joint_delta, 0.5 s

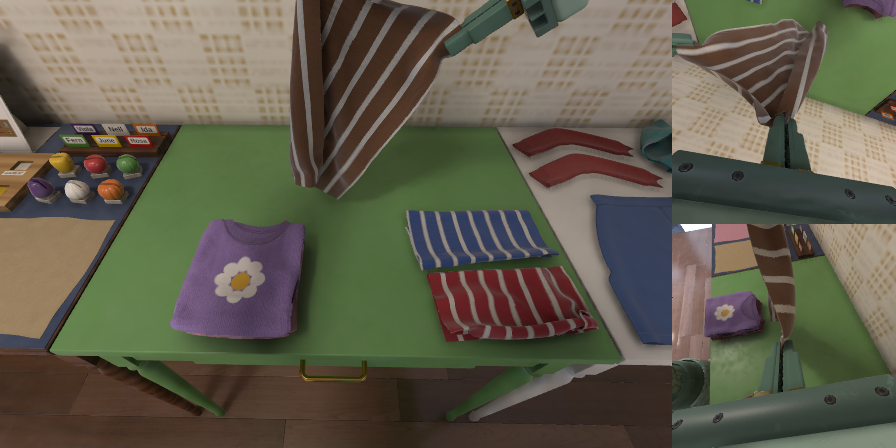R joints 125 42 -105 75 -57 76 -85, 603 -153 1151, 14 73 -67, 99 -8 12, 2. L joints 142 12 -105 70 -97 91 -150, 598 35 1246, 50 -13 -86, 2 99 -14, 2. Torso joints 275. Base. Head 0 50. Camera 169 0 1305, 64 0 -77, 0 -100 0

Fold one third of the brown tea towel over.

R609440432468388623504499 L494527508555496475502498 B500500500
